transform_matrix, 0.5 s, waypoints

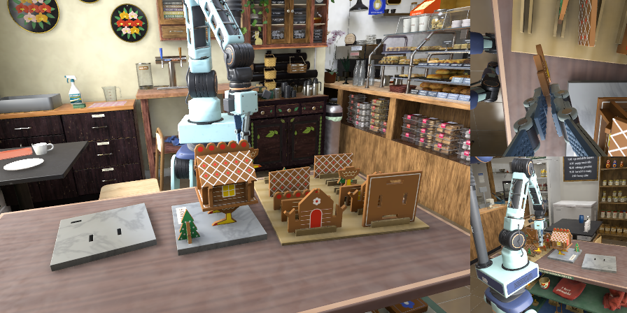R 376 141 146, 0 1 -100, 88 48 0, 7. Base. Camera 1284 114 427, -95 0 -31, 1 100 -4
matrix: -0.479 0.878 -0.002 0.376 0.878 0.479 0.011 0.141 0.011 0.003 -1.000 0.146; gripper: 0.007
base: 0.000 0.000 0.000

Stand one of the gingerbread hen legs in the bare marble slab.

matrix: -0.888 0.459 0.007 0.462 0.459 0.888 0.004 -0.030 -0.004 0.007 -1.000 0.158
